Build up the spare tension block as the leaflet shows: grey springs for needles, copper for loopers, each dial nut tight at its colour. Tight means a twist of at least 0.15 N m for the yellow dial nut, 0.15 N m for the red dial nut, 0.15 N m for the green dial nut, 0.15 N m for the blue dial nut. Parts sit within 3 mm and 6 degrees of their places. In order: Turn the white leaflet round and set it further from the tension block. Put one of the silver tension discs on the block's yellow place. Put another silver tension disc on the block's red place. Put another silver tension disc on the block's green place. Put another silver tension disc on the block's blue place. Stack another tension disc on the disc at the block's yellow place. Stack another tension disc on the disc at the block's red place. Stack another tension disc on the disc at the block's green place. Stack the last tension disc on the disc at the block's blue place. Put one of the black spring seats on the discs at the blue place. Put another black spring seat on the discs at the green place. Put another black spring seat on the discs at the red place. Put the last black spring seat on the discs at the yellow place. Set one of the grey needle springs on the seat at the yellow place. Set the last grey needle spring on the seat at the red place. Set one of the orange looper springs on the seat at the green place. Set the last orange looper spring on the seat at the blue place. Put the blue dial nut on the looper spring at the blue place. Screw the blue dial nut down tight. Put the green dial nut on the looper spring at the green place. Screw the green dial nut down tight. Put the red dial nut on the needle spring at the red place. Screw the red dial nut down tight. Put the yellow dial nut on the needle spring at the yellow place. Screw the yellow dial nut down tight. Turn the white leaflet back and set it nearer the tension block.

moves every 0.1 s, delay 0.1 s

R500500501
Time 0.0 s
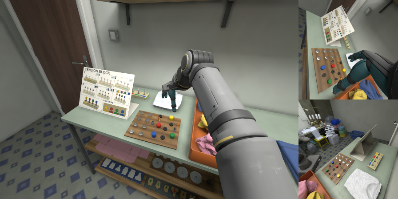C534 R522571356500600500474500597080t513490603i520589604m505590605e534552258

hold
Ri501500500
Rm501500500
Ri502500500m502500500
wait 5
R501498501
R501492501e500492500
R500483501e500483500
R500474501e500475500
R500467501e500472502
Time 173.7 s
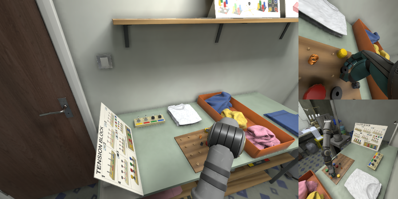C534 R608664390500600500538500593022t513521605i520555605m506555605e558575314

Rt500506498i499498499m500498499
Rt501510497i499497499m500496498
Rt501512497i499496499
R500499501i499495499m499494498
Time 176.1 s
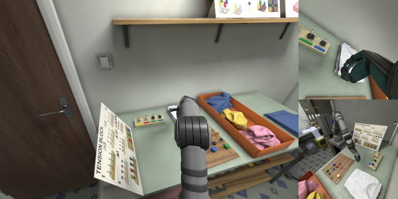C534 R549638410500600500514500599018t511523604i520554605m505554605e529565312

R433500520500493500500
R433499521500493500500t502510498
R433499521500493500500
R435500520501493500500
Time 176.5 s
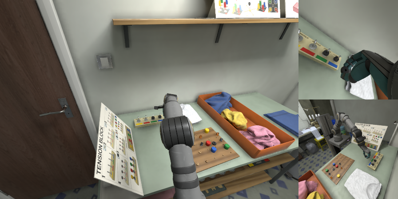C534 R527638417500600500506500600018t511523604i520554605m505554605e520570315

R438500519501494500500
R443501517501494500500
R453505514500495501500
R464511511500496501500
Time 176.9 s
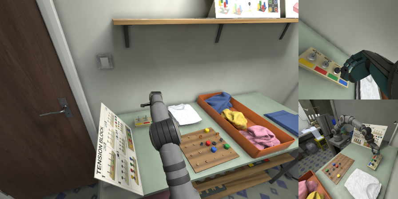C534 R506638423501600500499500600018t512523604i520554605m505554605e513577320

R478515507
R488517504
R496512502
hold
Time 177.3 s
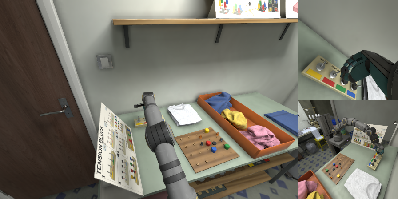C534 R497642426500600500495500600018t512523604i520554605m505554605e511584323

hold
hold
hold
hold
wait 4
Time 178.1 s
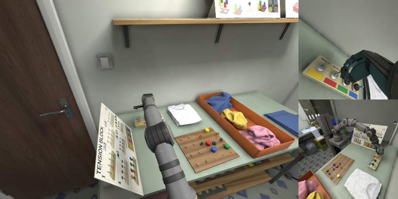C534 R496644426500600500495500600018t512523604i520554605m505554605e510584324

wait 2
R501501500
R502503501
R502504501
R501505501
R500504500
R500504500
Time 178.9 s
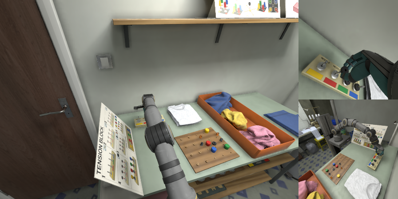C534 R497645427500600500495500600018t512523604i520554605m505554605e510585324

R500503500
R501502500
R501502500
hold
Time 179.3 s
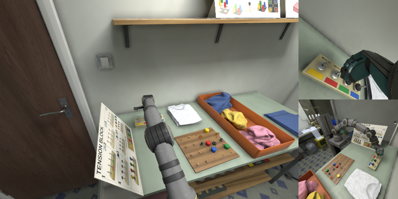C534 R496646427500600500495500600018t512523604i520554605m505554605e510585324

R501501501
R501501501
R501501501
R501502500
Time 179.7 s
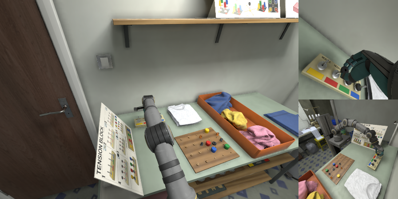C534 R497647427500600500495500600018t512523604i520554605m505554605e510585324

R500504499
R500506499
R500506499
R500507500
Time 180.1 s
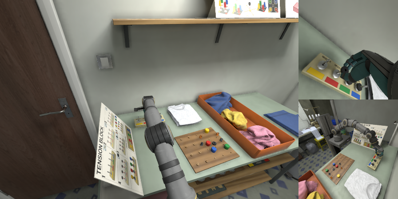C534 R497648427500600500495500600018t512523604i520554605m505554605e510586324

R500506500t500510498
hold
R501502500
R501501500
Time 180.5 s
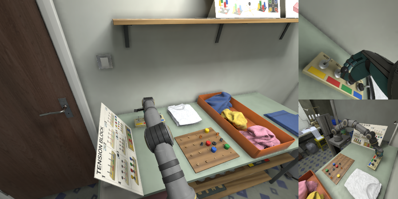C534 R496650427500600500495500600018t512523604i520554605m505554605e510586325

R501501501
R501501501
R500501500
hold
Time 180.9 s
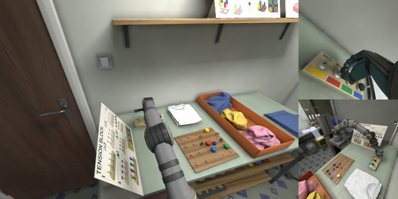C534 R497651427500600500495500600018t512523605i520554605m505554605e510587325

R500501499
R501501499
hold
R501501500
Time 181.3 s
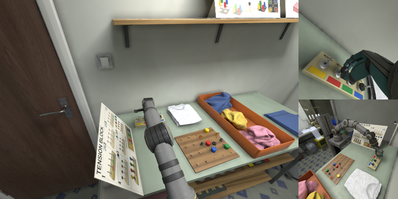C534 R497651427500600500495500600018t512523605i520554605m505554605e510586325

R501503500
R501505500
R501508500
R500511500
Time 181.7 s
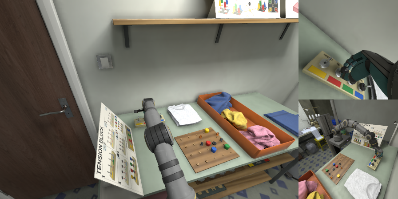C534 R497652427500600500495500600018t512523605i520554605m505554605e510587325

R500512500
R500511500
R501507500
hold
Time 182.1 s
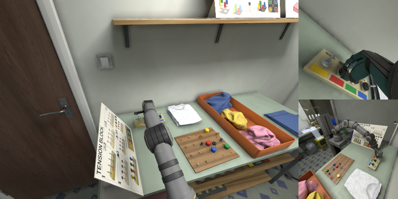C534 R497656427500600500495500600018t512523605i520554605m505554605e510588325

hold
hold
Rt501508498i500496499m500496498
R500499500500499500500t500503500i500499500m500498500
R500499500500498500500t500499500i500501500m500501500
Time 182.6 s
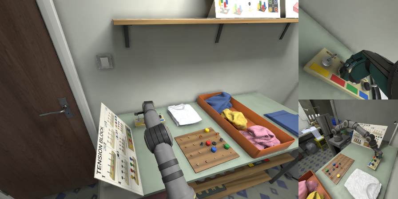C534 R497657427500600500495500600018t512523605i520554605m505554605e510588326

R500497500500497500500t500499500i500501500m500501500
R501487500t500498500i500502500m500502500
R501475500500499500500t500498500i500503500m500502500
R506461498500502500500t500495500i500506500m500505500
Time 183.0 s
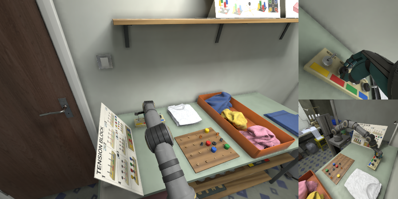C534 R497656427500600500493500600022t511521605i520555606m505556606e511588326

R513455494500505500500t501496500i500506500m500505500
R529459487500508500500
R545468479500510500500
R558481474500512500500
